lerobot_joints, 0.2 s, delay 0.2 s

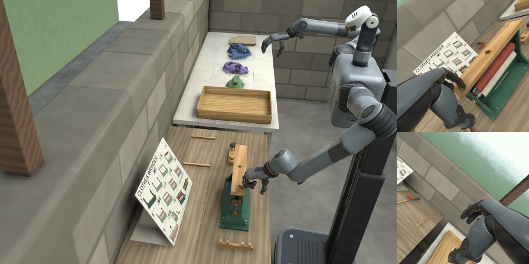R joints 98 145 -98 127 118 -41 -20, 426 -500 507, 27 6 -96, 94 21 28, 74, tips 17 1 124, 28 92 125, 6 92 125, -17 91 121. L joints 86 116 -140 121 -12 -2 95, 409 401 245, 0 -2 -100, -97 24 -1, 39, tips 17 -10 124, 27 -88 125, 6 -44 75, -13 -40 66. Torso joints 827. Base. Camera 394 1560 1225, 18 -83 -53, -97 -23 2
{"right_j1.pos": 98.5, "right_j2.pos": 145.1, "right_j3.pos": -97.6, "right_j4.pos": 126.6, "right_j5.pos": 118.3, "right_j6.pos": -41.1, "right_j7.pos": -19.6, "right_grip.pos": 77, "right_thumb_x.pos": 16.6, "right_thumb_y.pos": 1.5, "right_thumb_z.pos": 123.5, "right_index_x.pos": 27.7, "right_index_y.pos": 91.5, "right_index_z.pos": 124.7, "right_middle_x.pos": 5.6, "right_middle_y.pos": 91.7, "right_middle_z.pos": 124.6, "right_ring_x.pos": -16.6, "right_ring_y.pos": 91.5, "right_ring_z.pos": 121.2, "left_j1.pos": 85.6, "left_j2.pos": 116.2, "left_j3.pos": -139.6, "left_j4.pos": 120.7, "left_j5.pos": -11.5, "left_j6.pos": -1.7, "left_j7.pos": 94.7, "left_grip.pos": 41, "left_thumb_x.pos": 17.2, "left_thumb_y.pos": -10.4, "left_thumb_z.pos": 123.7, "left_index_x.pos": 27.3, "left_index_y.pos": -88.3, "left_index_z.pos": 124.9, "left_middle_x.pos": 5.6, "left_middle_y.pos": -44.0, "left_middle_z.pos": 74.8, "left_ring_x.pos": -13.1, "left_ring_y.pos": -40.4, "left_ring_z.pos": 66.4, "t1.pos": 826.6, "forward.pos": 0.0, "left.pos": 0.0, "turn_left.pos": 0.0}

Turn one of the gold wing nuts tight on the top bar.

{"right_j1.pos": 98.0, "right_j2.pos": 144.6, "right_j3.pos": -97.2, "right_j4.pos": 127.0, "right_j5.pos": 117.5, "right_j6.pos": -40.7, "right_j7.pos": -18.4, "right_grip.pos": 77, "right_thumb_x.pos": 16.6, "right_thumb_y.pos": 1.1, "right_thumb_z.pos": 123.6, "right_index_x.pos": 27.2, "right_index_y.pos": 91.5, "right_index_z.pos": 124.7, "right_middle_x.pos": 5.6, "right_middle_y.pos": 92.3, "right_middle_z.pos": 124.5, "right_ring_x.pos": -16.2, "right_ring_y.pos": 91.3, "right_ring_z.pos": 121.2, "left_j1.pos": 92.2, "left_j2.pos": 114.1, "left_j3.pos": -145.1, "left_j4.pos": 115.8, "left_j5.pos": -8.8, "left_j6.pos": 1.3, "left_j7.pos": 93.0, "left_grip.pos": 35, "left_thumb_x.pos": 16.4, "left_thumb_y.pos": -10.3, "left_thumb_z.pos": 123.8, "left_index_x.pos": 26.3, "left_index_y.pos": -76.8, "left_index_z.pos": 124.4, "left_middle_x.pos": 5.6, "left_middle_y.pos": -44.0, "left_middle_z.pos": 74.7, "left_ring_x.pos": -13.2, "left_ring_y.pos": -40.4, "left_ring_z.pos": 66.5, "t1.pos": 826.6, "forward.pos": -0.2, "left.pos": 0.0, "turn_left.pos": 0.0}
